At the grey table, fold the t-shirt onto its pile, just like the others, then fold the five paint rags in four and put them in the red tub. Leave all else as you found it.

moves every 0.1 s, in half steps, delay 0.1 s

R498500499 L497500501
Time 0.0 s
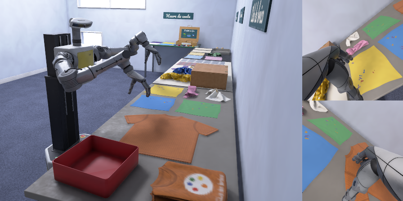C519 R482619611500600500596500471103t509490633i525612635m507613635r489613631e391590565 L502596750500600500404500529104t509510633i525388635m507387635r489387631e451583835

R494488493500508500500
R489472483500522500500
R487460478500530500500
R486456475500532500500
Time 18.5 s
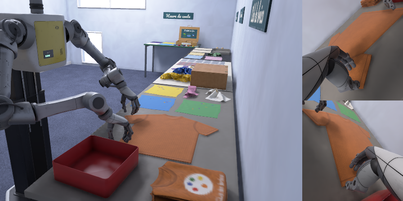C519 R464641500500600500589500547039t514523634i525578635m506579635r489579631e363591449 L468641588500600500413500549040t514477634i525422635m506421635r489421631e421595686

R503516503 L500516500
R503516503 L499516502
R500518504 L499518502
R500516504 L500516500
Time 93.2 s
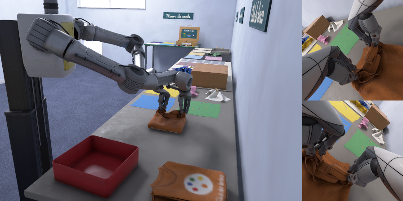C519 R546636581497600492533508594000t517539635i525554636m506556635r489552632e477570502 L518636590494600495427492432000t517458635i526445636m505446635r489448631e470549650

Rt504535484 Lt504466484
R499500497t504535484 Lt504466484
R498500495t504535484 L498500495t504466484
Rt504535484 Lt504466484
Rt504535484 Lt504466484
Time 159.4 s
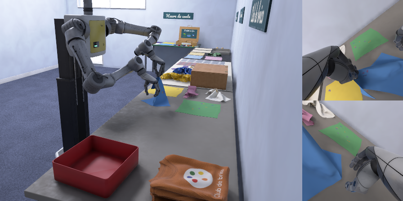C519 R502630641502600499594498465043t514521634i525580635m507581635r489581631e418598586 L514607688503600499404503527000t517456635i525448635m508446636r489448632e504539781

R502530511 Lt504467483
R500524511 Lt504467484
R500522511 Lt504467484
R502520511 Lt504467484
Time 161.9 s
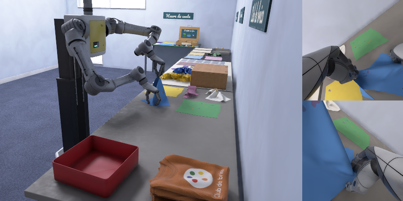C519 R505647648502600499593498463043t514521634i525580635m507581635r489581631e417604595 L514607688503600499404503527000t517456635i525448635m508446636r489448632e504539781

Rt501505500m500495500r500495500 Lt504467483
Ri500497500m500495500r500495500 Lt504467484
Rt501504500i500497500m500495500r500495500 Lt504467484
Rt501504500i500497500m500495500r500495500 Lt504467484
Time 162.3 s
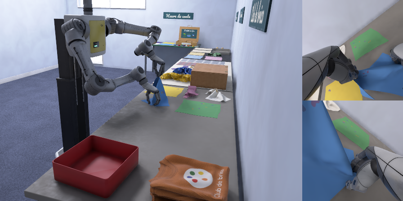C519 R505647648502600499593498463033t514525634i525575635m507574635r489575631e417604595 L514607688503600499404503527000t518456635i525448635m508446636r489448632e504539781

Rt501504500i500497500m500495500r500495500 Lt504467483
Rt501504500i500497500m500495500r500495500 Lt504467483
Rt501504500i500497500m500495500r500495500 Lt504467484
Rt501504500i500497500m500495500r500495500 Lt504467484
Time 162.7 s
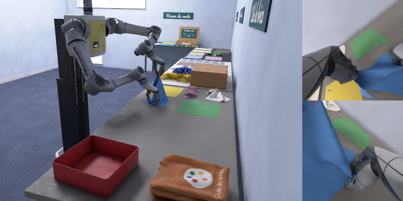C519 R505647648502600499593498463023t515529634i525571635m507567635r489567631e417604595 L514607688503600499404503527000t518456635i525448635m508446636r489448632e504539781

Rt501504500i500497500m500495500r500495500 Lt504467484
Rt501504500i500497500m500495500r500495500 Lt504467483
Rt501504500i500497500m500495500r500495500 Lt504467483
Rt501504500i500497500m500495500r500495500 Lt504467484
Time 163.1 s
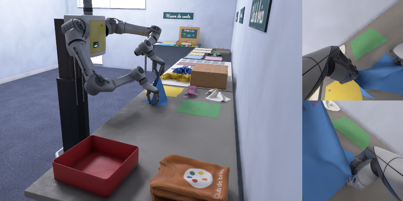C519 R505647648502600499593498463015t516533634i525568635m507561635r489562631e417604595 L514607688503600499404503527000t518456635i525448635m508446636r489448632e504539781

Rt501504500i500496500m500495500r500495500 Lt504467484
Rt501505500m500495500r500495500 Lt504467484
Rt501505500i500496500m500494500r500495500 Lt504467483
Rt501505500i500496500r500495500 Lt504467483
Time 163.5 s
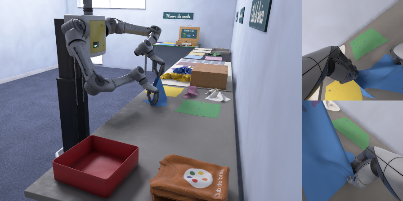C519 R505647648502600499593498463005t516537634i525563635m507555636r489555632e417604595 L514607688503600499404503527000t518456635i525448635m508446636r489448632e504539781

Rt501505500i500496500m500496499 Lt504467484
Rt501506500i500496500 Lt504467484
Rt500502499i500496500 Lt504467484
Ri500496500m499498499 Lt504467483
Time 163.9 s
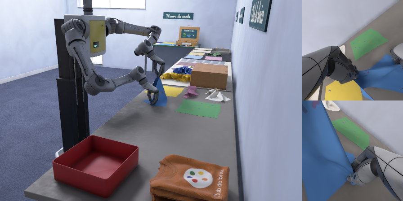C519 R505647648502600499593498463001t517539635i525558635m507554636r489551632e417604595 L514607688503600499404503527000t518456635i525448635m508446636r489448632e504539781

Ri500495500 Lt504467483
Ri500495499 Lt504467484
Rt500503499i500497499 Lt504467484
Rt502514496i498494497m500496498 Lt504467484
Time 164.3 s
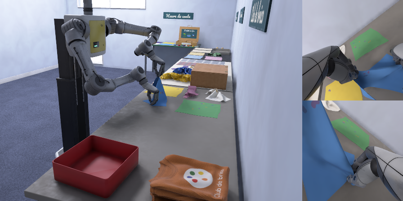C519 R505647648502600499593498463000t516538635i525554635m506553636r489551631e417604595 L514607688502600499404503527000t518455635i525448635m508446636r489448632e504539781

Rt503526491i497488495m500492496 Lt504467483
Rt504534484i496483491m499489494 Lt504467483
Rt504534484 Lt504467483
Rt504533485 Lt504467484
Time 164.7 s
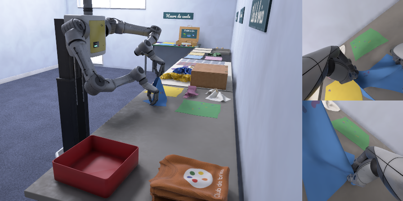C519 R505647648502600499593498463000t517541634i523556635m504552635r489551631e417604595 L514607688503600499404503527000t518455634i525448635m508446636r489448632e504539781

Rt504532485i497481491 Lt504467484
Rt504531485 Lt504467484
Rt504531485 Lt504467483
Rt504531485i494482492 Lt504467483
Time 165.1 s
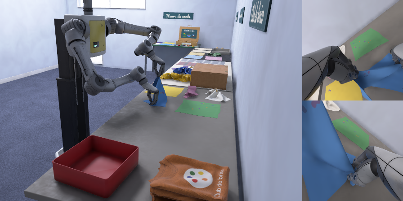C519 R505647648502600499593498463000t517542634i527555635m503551635r489551631e417604595 L514607688503600499404503527000t518455635i525448635m508446636r489448632e504539781

Rt504531485 Lt504467483
Rt504531485 Lt504467484
Rt504531485 Lt504467484
Rt504531485 Lt504467484
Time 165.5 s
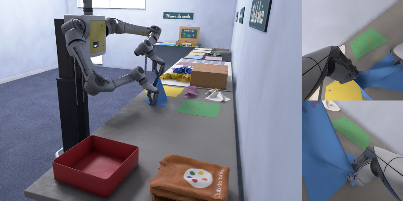C519 R505647648502600499593498463000t517542634i527554635m503551635r489551631e417604595 L514607688503600499404503527000t518455635i525448635m508446636r489448632e504539781

Rt504531485 Lt504467483
Rt504531485 Lt504467483
Rt504531485 Lt504467483
Rt504531485 Lt504467484
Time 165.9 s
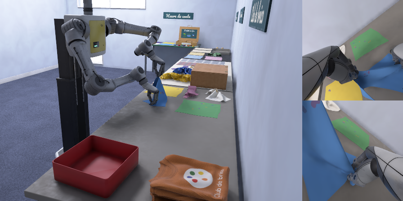C519 R505647648502600499593498463000t517542634i527554635m503551635r489551631e417604595 L514607688503600499404503527000t518455634i525448635m508446636r489448632e504539781

Rt504531485 Lt504467484
Rt504531485 Lt504467484
Rt504531485 Lt504467483
Rt504531485 Lt504467483
Rt504531485 Lt504467483
Rt504531485 Lt504467484
Rt504531485 Lt504467484
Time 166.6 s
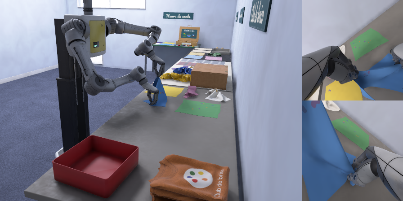C519 R505647648502600499593498463000t517542634i527554635m503551635r489551631e417604595 L514607688503600499404503527000t518455634i525448635m508446636r489448632e504539781

Rt504531485 Lt504467483
Rt504531485 Lt504467483
R496498499t504531485 Lt504467483
R496488499t504531485 Lt504467484
R497480497t504531485 Lt504467484
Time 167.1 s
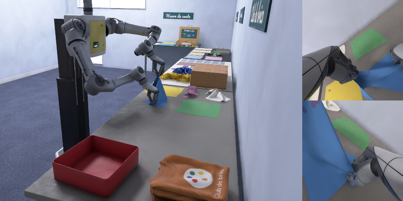C519 R505647648502600499593498463000t517542634i527554635m503551635r489551631e417604595 L514607688502600499404503527000t518455634i525448635m508446636r489448632e504539781

R497474497t504531485 Lt504467483
R496474494t504531485 Lt504467483
R495474492498498499500t504531485 Lt504467483
R495476490t504531485 Lt504467484
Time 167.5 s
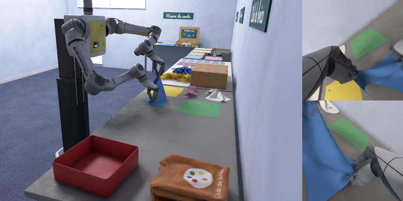C519 R504641647502600499593498464000t517542634i527554636m503551635r489551631e418603593 L514607688503600499404503527000t518455634i525448635m508446636r489448632e504539781

R495476490500498500500t504531485e505484481 Lt504467484
R494476487500496500500t504531485 Lt504467483
R494476487t504531485 Lt504467483
R493476489500498500500t504531485 Lt504467483
